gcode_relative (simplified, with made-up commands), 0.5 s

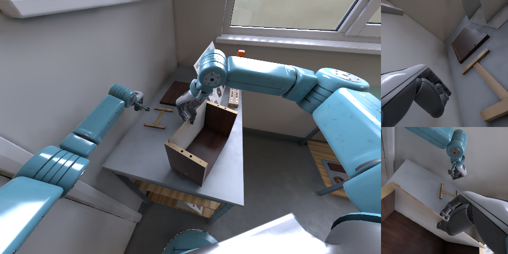R 508 -113 944, -15 -11 -98, 81 55 -18, 0, tips 13 36 124, 21 46 121, 6 49 120. L 754 92 857, 24 15 -96, -94 29 -18, 0, tips 21 -44 80, 18 -47 124, 6 -44 74. Base. Head -16 48. Camera 172 -22 1293, 64 -18 -74, -27 -96 0

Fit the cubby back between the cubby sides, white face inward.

T1 G91 G1 X0.3 Y-0.4 Z-12.2
